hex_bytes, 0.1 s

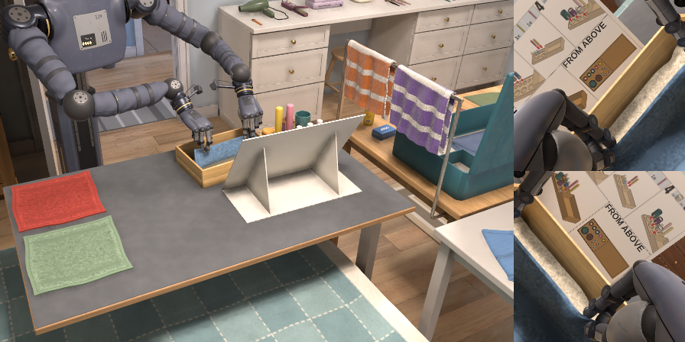R -147 911 1587, 10 99 -14, 78 -16 -60, 0, tips 15 36 125, 25 51 126, 6 51 126, -10 43 56, -22 42 50. L -5 911 1683, 9 99 -14, -27 16 95, 0, tips 15 -37 125, 25 -49 125, 5 -50 126, -10 -43 56, -22 -42 51. Base. Camera 1004, 2 53 85, 100 -3 0

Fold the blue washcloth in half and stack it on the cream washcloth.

7EC8248487C97DE802FFF8008008008008008008008008008008008008008008007F27DB84083A7EB804FFF800800800800800800800800800800800800800800800800800800
